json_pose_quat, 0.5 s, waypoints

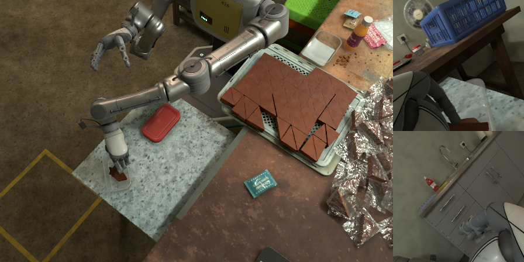R 585 -146 238, 75 63 -19, 64 -77 -6, 104, tips 9 -10 133, 25 112 135, 7 113 135, -11 113 131. L 830 59 40, 26 16 -95, -38 -89 -26, 10, tips 17 -31 122, 18 -69 124, 7 -46 78, -11 -44 70. Camera 995 508 1219, -35 -23 -91, -59 80 2
{"right": {"position": [0.585, -0.146, 0.238], "rotation": [0.238, -0.731, -0.242, -0.592], "gripper": 0.104, "thumb": [0.009, -0.010, 0.133], "index": [0.025, 0.112, 0.135], "middle": [0.007, 0.113, 0.135], "ring": [-0.011, 0.113, 0.131]}, "left": {"position": [0.830, 0.059, 0.040], "rotation": [0.109, -0.965, 0.210, -0.111], "gripper": 0.010, "thumb": [0.017, -0.031, 0.122], "index": [0.018, -0.069, 0.124], "middle": [0.007, -0.046, 0.078], "ring": [-0.011, -0.044, 0.070]}}

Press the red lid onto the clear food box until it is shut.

{"left": {"gripper": 0.021, "thumb": [0.015, -0.025, 0.122], "index": [0.017, -0.077, 0.123], "middle": [0.007, -0.047, 0.080], "ring": [-0.011, -0.044, 0.071]}}
